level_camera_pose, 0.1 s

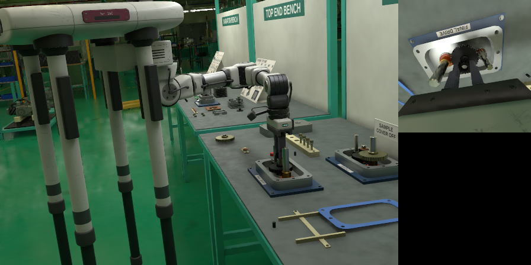R 229 404 1290, 0 100 0, -15 0 99, 24. Base. Camera 1309, -2 23 97, 100 9 0
R557601573500600500485500599024 B500500500

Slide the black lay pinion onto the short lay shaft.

R557603573501600500485500599000
